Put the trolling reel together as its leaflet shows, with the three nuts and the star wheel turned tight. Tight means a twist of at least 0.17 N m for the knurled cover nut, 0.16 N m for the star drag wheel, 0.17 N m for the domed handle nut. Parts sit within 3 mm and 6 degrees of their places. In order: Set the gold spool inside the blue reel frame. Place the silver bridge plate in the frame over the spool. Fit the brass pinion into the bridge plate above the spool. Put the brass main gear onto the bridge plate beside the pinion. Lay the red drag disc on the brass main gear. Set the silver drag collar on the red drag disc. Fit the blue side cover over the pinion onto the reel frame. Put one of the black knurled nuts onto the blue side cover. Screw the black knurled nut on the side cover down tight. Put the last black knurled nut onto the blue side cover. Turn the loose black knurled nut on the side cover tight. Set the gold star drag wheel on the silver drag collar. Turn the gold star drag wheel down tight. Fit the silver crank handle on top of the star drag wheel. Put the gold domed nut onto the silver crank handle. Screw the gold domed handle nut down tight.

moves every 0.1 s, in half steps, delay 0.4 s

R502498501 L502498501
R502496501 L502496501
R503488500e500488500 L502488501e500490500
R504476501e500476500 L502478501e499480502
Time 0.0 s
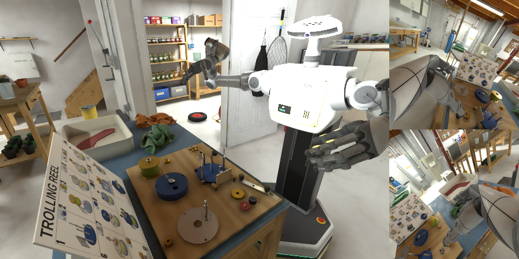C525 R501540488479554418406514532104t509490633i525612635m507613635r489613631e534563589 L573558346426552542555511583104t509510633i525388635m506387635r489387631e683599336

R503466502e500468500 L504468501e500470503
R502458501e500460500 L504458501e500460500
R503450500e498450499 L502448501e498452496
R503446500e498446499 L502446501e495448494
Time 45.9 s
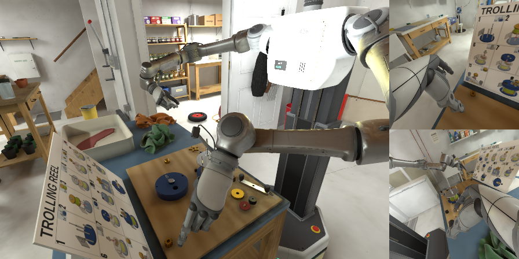C525 R479570475582557495494500400021t515524622i517577624m507547580r489543571e500513554 L495591325459591509520499598059t510501634i516398636m507453580r489456572e609540326

L489524508t502490491i500509492
L490524506t502490495i500510496
L491524509t502492498i501510499e482508514
L491522509i500503499
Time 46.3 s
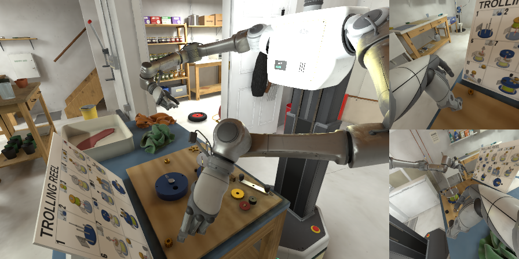C525 R479570475582557495494500400021t515524622i517577624m507547580r489543571e500513554 L493596326459591510520499598038t513487629i517412630m507453580r489456572e607542328

L490520506t501497500i501503500
L492520507t500497500
L496514505t499503502i501507499m500500499r500500499
L498510504t500500499i500501500m500500501r500501500
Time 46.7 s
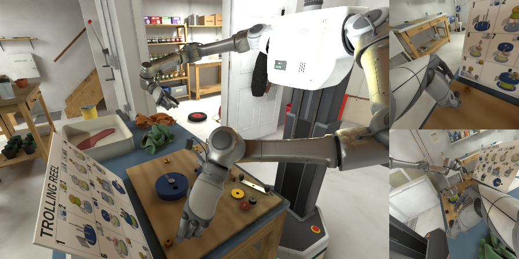C525 R479570475582557495494500400021t515524622i517577624m507547580r489543571e500513554 L490602328459591510520499598021t515476622i517424624m507453580r489456572e604545331

L498508504t500498499m500500501
L498506504m500500501
L500504500
Lr500499500
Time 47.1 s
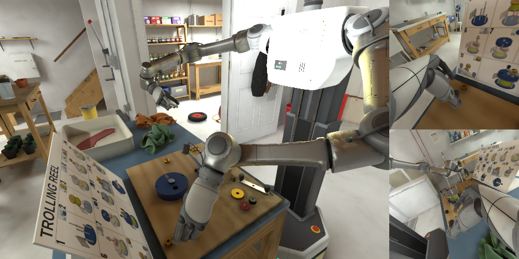C525 R479570475582557495494500400021t515524622i517577624m507547580r489543571e500513554 L488606329459591510520498598019t515475623i518428623m507453580r489456571e602547333

hold
hold
L496506498
L488514497
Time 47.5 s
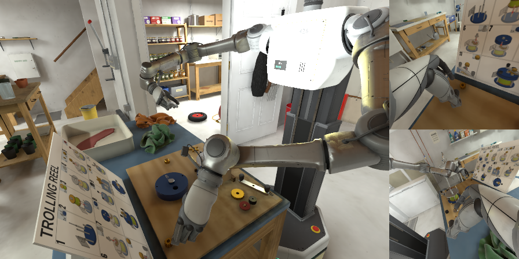C525 R479570475582557495494500400021t515524622i517577624m507547580r489543571e500513554 L488607330459591510520499598017t516473622i518426624m507453581r489457572e601548335

L480524495
L475532492
L480532495
L487528498t500499500i500502500
R504496500 L494524499t501495500i501505500e481506515
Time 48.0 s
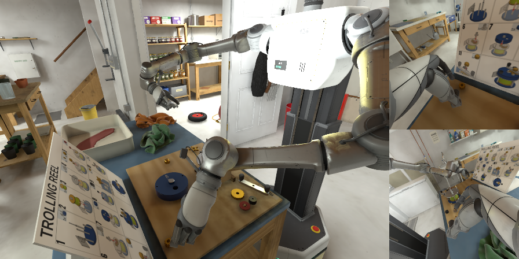C525 R479570475582557495494500400021t515524622i517577624m507547580r489543571e500513554 L486609329459591510520498598017t516472622i518426624m507453581r489456572e599549336

L496520498t501492500i501509500
Lt502490500i501510500
L501502503t501496500i500505500
Lt500499500i500501500
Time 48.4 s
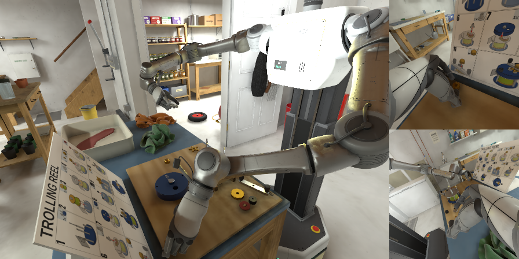C525 R479570475582557495494500400021t515524622i517577624m507547580r489543571e500513554 L481617328459591510520498598016t516472622i518426624m507453581r489456572e595551341

Lt500497499i500504498m500500498r500500499
Lt500492497i501509496m500500496r500500497
Lt501490496i502511495
Lt501490497m500500496r500500497
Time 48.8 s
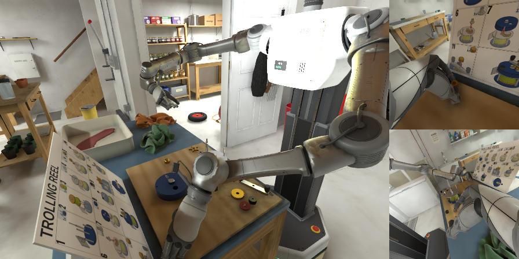C525 R479570475582557495494500400021t515524622i517577624m507547580r489543571e500513554 L481619328459591509520499598005t517465622i519434624m507453581r489456572e593552342

Lt501490497m500500497r500500497
L504498500t500490498m500500497r500500497
L504484502t500490497m500500497r500500497
L505468507t500492498i501508497m500500497r500500497
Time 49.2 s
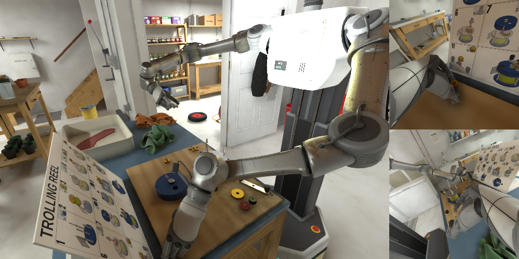C525 R479570475582557495494500400021t515524622i517577624m507547580r489543571e500513554 L481619328459591509520499598004t517464622i519435623m507453577r489456569e593552342

L514456527502504501500t500495499i500505499m500500497r500499497
L526452548502508501500t500497499i500504499m500500497r500499497
L536452567500512500500t500496499m500499498e526490479
L541456580500514500500t500495498i501506497m500499498r500499498e525492481
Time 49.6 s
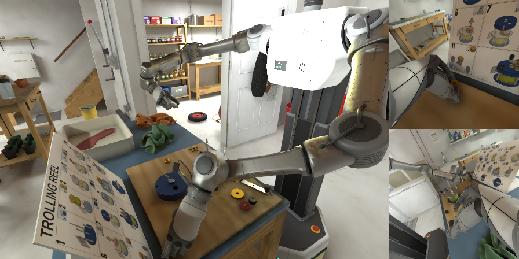C525 R479570475582557495494500400021t515524622i517577624m507547580r489543571e501513555 L481618328459591510520499598004t517464622i519435623m507453573r489456566e594552342

L545460586500514500500t500493498i501507497m500499498e522496486
L544460588500514500500t500492497i501508496r499499499e518500491
L543458590501516498500t500491497i501509496e512500495
L546460589501516498500t500490497i502510496e506500496
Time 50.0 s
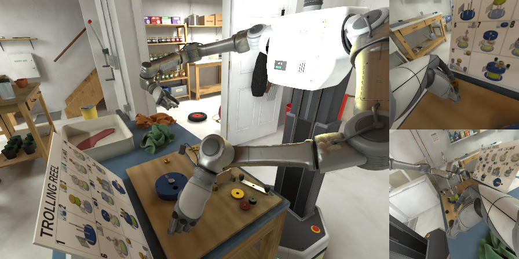C525 R479570475582557495494500400021t515524622i517577624m507547580r489543571e501513555 L485608338459590512525498597005t517464622i518434624m507453570r489455562e599550337

L546460589501514498500t500490497r500499500e503500499
L544460588501514498500t500490497e496502503
L543458590501516498500t500490497e493504505
L543458590501516498500t500490497e488504507
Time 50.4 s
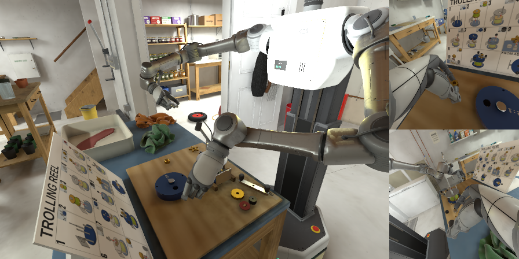C525 R479570475582557495494500400021t515524622i517577624m507547580r489543571e500513554 L495599357460590516535499594005t517464622i519435623m507452568r489454561e604549334

L544460588500516500500t500490497e484504510
L543470585500516500500t500490497e484508514
L537500574501514498500t500490497e488518521
L531528560503508499500t500490497e495528524
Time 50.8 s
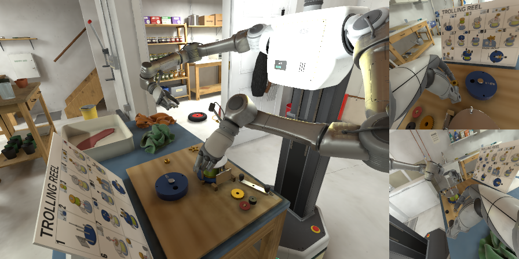C525 R479570475582557495494500400021t515524622i517577624m507547580r489543571e500513554 L504591377463591520545499589004t517464622i519435623m507452568r489453561e604550334

L518538536t500492497i501508496
L509534513500502500500t500495499i501505498r500500499
L504520502t499496499i500504498r500501500
L503506499t500496499m500500501
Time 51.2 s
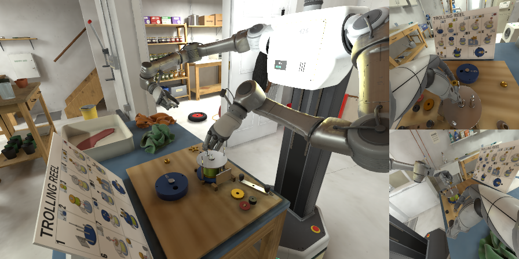C525 R479570475582557495494500400021t515524622i517577624m507547580r489543571e500513554 L513586395465591523554499584004t517464622i519435623m507452568r489453561e601552338

Lt500496498r500501501
Lt500496498r500500501
Lt500496499m500500501
hold
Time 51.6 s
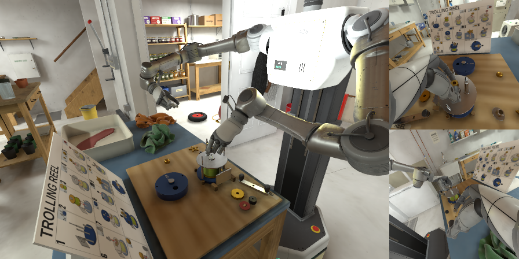C525 R479570475582557495494500400021t515524622i517577624m507547580r489543571e500513554 L515593400466591524556499583005t517464622i519435623m507452568r489453560e602557341

L503500499
L504504500499500502500
L504508500498500504500t500495499
L503510499498500504500t500495499
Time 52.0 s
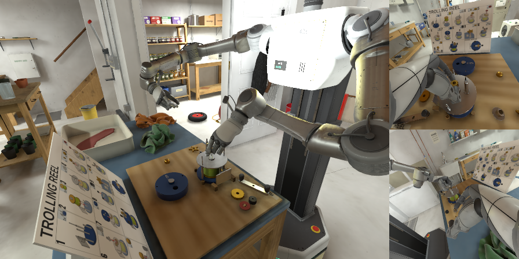C525 R479570475582557495494500400021t515524622i517577624m507547580r489543571e500513554 L515593400466591524556499583005t517465622i518435623m507452569r489454561e602557341

L503510499498500504500t500495499
L503508499t500495499
L503506499t500496498
L503504499t500495498
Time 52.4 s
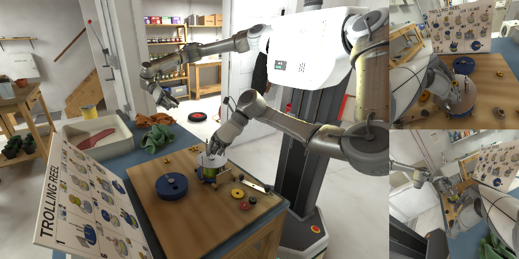C525 R479570475582557495494500400021t515524622i517577624m507547580r489543571e500513554 L515594400465590524556500583005t517465622i518435623m507452569r489454561e603558341

Lt500495498
Lt499496499
Lt499496499
Lt499496499
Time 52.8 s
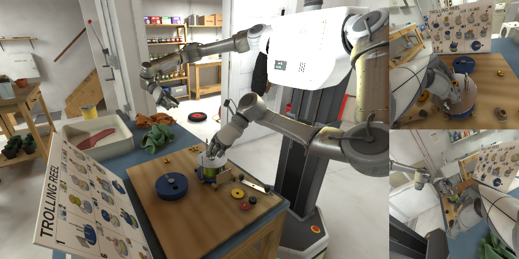C525 R479570475582557495494500400021t515524622i517577624m507547580r489543571e500513554 L515596400463590523556501583005t517465622i518435623m507452569r489454561e604559341

Lt499496499
L503500499t499495499
L504506500t499495499
L504512502t499495499
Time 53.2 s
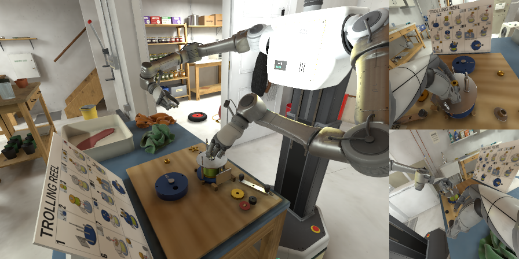C525 R479570475582557495494500400021t515524622i517577624m507547580r489543571e500513554 L515596400463590523556501583005t517465622i518435623m507452569r489454561e604559341

L502512501t499495499
L503510499t499497499i500504499e498496499
Lt500499500i500501500
L503500499t500501500i500500499
Li500500499
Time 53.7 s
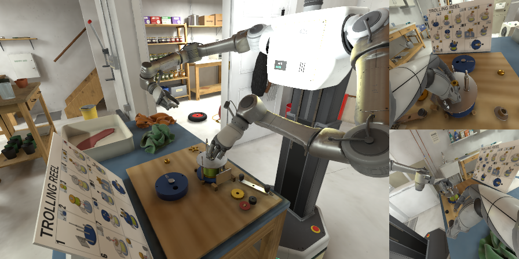C525 R479570475582557495494500400021t515524622i517577624m507547580r489543571e500513554 L515598400463590523556501583005t517464622i518434623m507452569r489454561e605560342

L503500499501500498500t500502500i500499499
Li500499500
Lt499504500i499497500
Li499497500
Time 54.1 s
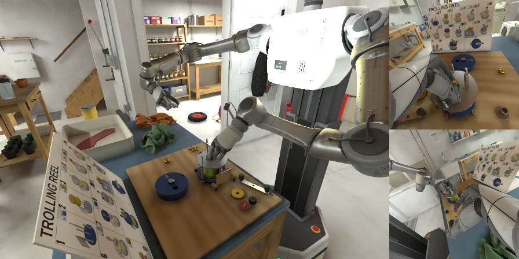C525 R479570475582557495494500400021t515524622i517577624m507547580r489543571e500513554 L515599400463590523556501583006t517465622i518433623m507452569r489454561e605559342

Lm500501503r500501503
Lm500501506r500501505
Li500499500m500500507r500502507
Lm500500506r500501506
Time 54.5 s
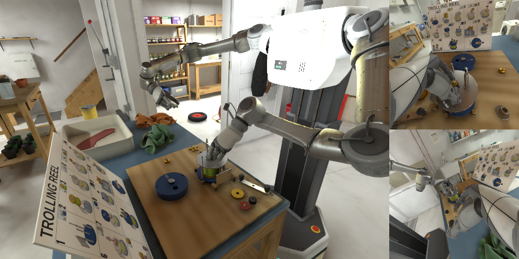C525 R479570475582557495494500400021t515524622i517577624m507547580r489543571e500513554 L515600400464590523556501583009t517467622i518432623m507452569r489454561e605559342

Lm500500505r500501505
hold
hold
L503484499
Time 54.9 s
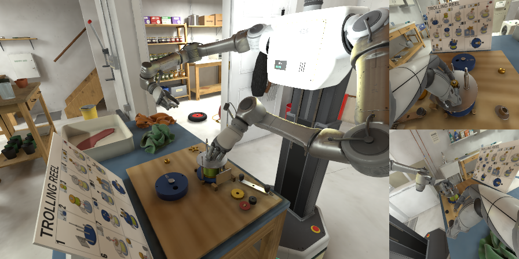C525 R479570475582557495494500400021t515524622i517577624m507547580r489543571e500513554 L515600400464590523556501583012t516470622i518429623m507453575r489455566e605559342

L504470497
L509460491
L513456482500502500500t500502500i500498500
L516470477500512500500t499506500i499495500e515468465
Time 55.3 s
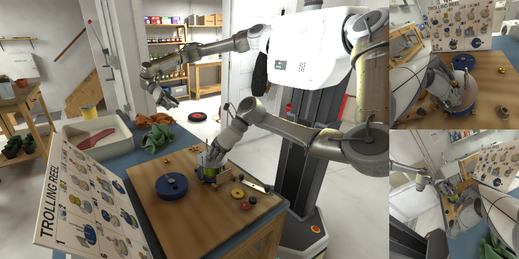C525 R479570475582557495494500400021t515524622i517577624m507547580r489543571e500513554 L515600400464590523556501583013t516470622i518429623m507453580r489456571e605559342

L517488475498522499500t499509500i499492500e526460455
L519500469499528497500t498511501i498490501e539456452
L522506464499532497500t498509502i499492502
L527510458499534497500
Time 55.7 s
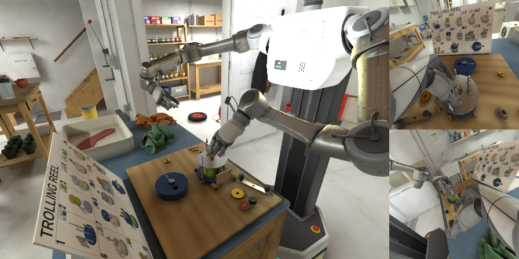C525 R479570475582557495494500400021t515524622i517577624m507547580r489543571e500513554 L517592398464590524556501583013t516470622i518428623m507453580r489456571e605557339

L530514452499534497500i500498501
L530514452499534497500
L530514452499536497500e550436462
L530514452496536498500
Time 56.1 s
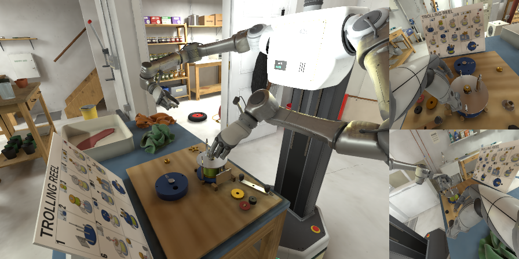C525 R479570475582557495494500400021t515524622i517577624m507547580r489543571e500513554 L520591392471591529572501570030t514481623i516418624m507453580r489456571e613547329

L530514452496534498500
L530514452499534497500
L529516454499534497500
L524514460496532498500
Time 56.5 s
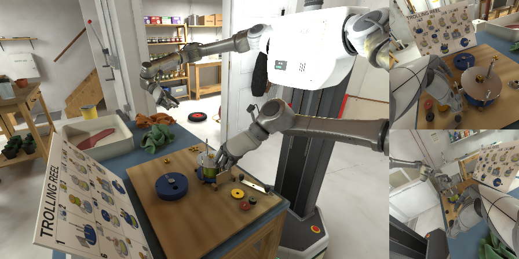C525 R479570475582557495494500400021t515524622i517577624m507547580r489543571e500513554 L527595382482592534587499549033t514483624i516416625m507453580r489456571e626535320

L519512469496530498500
L517518475498522499500
L515526478498512499500
L511530486500506500500
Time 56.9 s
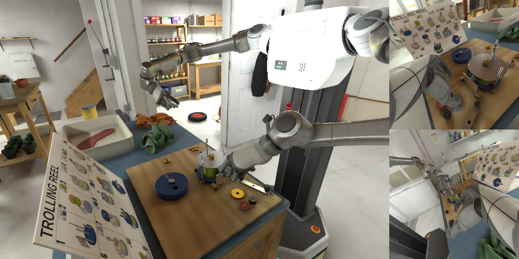C525 R479570475582557495494500400021t515524622i517577624m507547580r489543571e500513554 L533598372492593535597499524033t514484624i516416625m507453580r489456571e633523315

L508528493500502500500
L505518498
hold
hold
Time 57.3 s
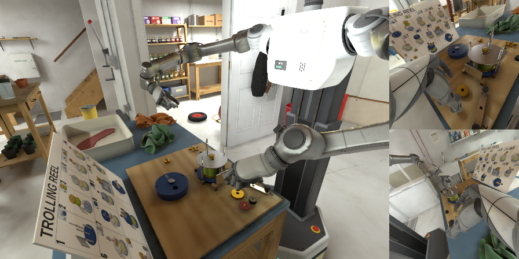C525 R479570475582557495494500400021t515524622i517577624m507547580r489543571e500513554 L537603365499594534600498507033t514484624i516416625m507453580r489456571e634517313

hold
hold
hold
L501498503
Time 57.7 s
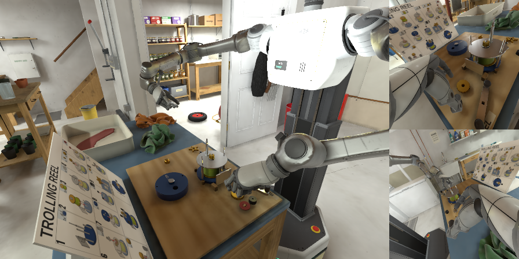C525 R479570475582557495494500400021t515524622i517577624m507547580r489543571e500513554 L538607364499594534600498506033t514484624i516416625m507453580r489456571e634520314

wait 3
L497506505
L494516513
L491526518
L489532522
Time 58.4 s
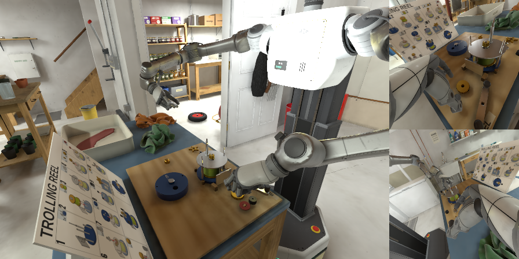C525 R479570475582557495494500400021t515524622i517577624m507547580r489543571e500513554 L538607365499594534600498506033t514484624i516416625m507453580r489456571e634520314

L491532518e477530511
L496530513t500498498i500502498e482524509
L497524510t501495498i500505498e491524509
L502520505t502492498i501508499
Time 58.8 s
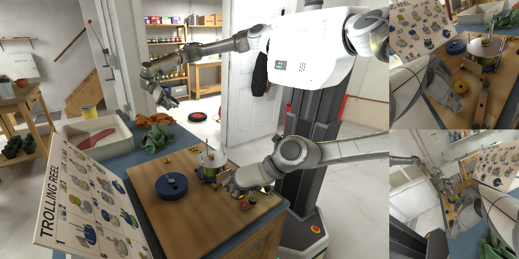C525 R479570475582557495494500400021t515524622i517577624m507547580r489543571e500513554 L536611367500594534600498506033t514484624i516416625m507453580r489456571e632524315

L501510503t502490499i501504500
Lt500499501i501505500
Lt499503501i500503499
Lt499498500i501508498m500500498r500500498
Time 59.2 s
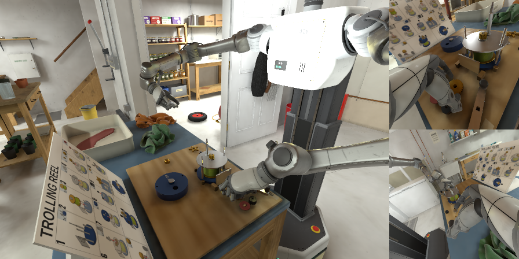C525 R479570475582557495494500400021t515524622i517577624m507547580r489543571e500513554 L534617370500594534600498506030t514481623i516418624m507453580r489456571e630530317

Lt500490498i502513495m500500496r500500497
Lt500488498i502513496
Lt501484496i502515496m500500497r500500497
Lt501485496m500500497r500500497
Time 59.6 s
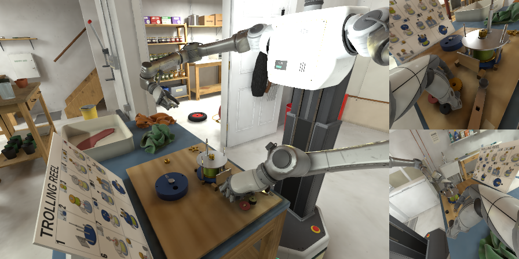C525 R479570475582557495494500400021t515524622i517577624m507547580r489543571e500513554 L534619370499594534600498506023t515477623i517423624m507453580r489456571e630531318

L502498501t501485496m500500497r500500497
L502486501t501485496m500500497r500499497
L501470503t501489498i502510497m500500497r500499497
L498448508t500494499i501507498m500500497r500499497
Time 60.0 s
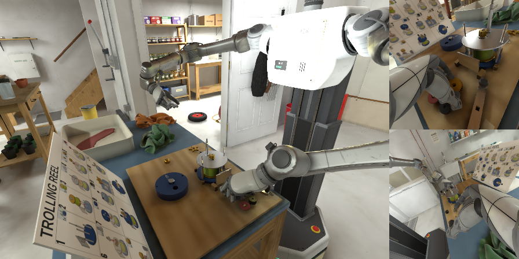C525 R479570475582557495494500400021t515524622i517577624m507547580r489543571e500513554 L534619370500594534600498506022t515477622i517426623m507453576r489456568e630531318

L493430514t500494499m500500497r500499497
L486424524500504500500t501492498i501509497m500499497
L479426534500510500500t501490498i502510497r500499498
L472432544500518500500t501488498i502511496r500499499
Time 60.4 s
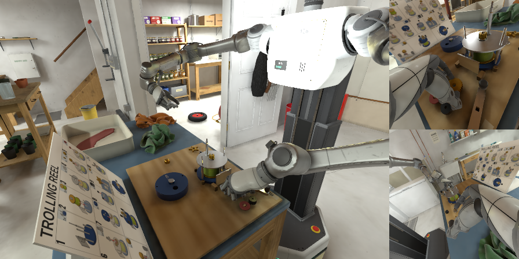C525 R479570475582557495494500400021t515524622i517577624m507547580r489543571e500513554 L534616370499594534600498507022t515477622i517426624m507453572r489456564e630529317

L466438552501526498500t501487497i502513495
L461440561501528498500t501485497i502514495e409430509
L459442567500528500500t501485496i502515494e404434518
L458442568500526500500t501485497e408438524
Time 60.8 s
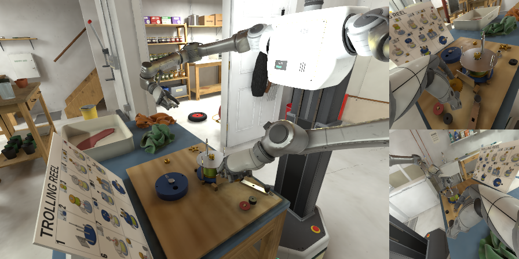C525 R479570475582557495494500400021t515524622i517577624m507547580r489543571e500513554 L531601375500594534600499503023t515477622i517426624m507452568r489454561e626520315

L459442567500524500500t501485497e413434529
L462448559500522500500t501485497e417432533
L467456553500520500500t501485497e427436536
L474470545500518500500t501485497e435450537
